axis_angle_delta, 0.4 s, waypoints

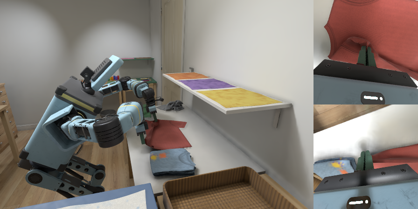R 442 -237 64, 15 0 -99, 5 100 0, 2. L 581 43 65, 24 -2 -97, -12 -99 -1, 4. Base. Camera 317 -1131 598, 21 92 -33, 97 -23 -1

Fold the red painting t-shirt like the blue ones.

right position: 1.7 -0.4 1.0; rotation: 0.08 1.00 -0.01 7.5; gripper: 0.1
left position: 1.4 -0.2 0.1; rotation: 0.16 0.99 -0.01 6.3; gripper: 0.1
base: 0.0 0.0 0.0
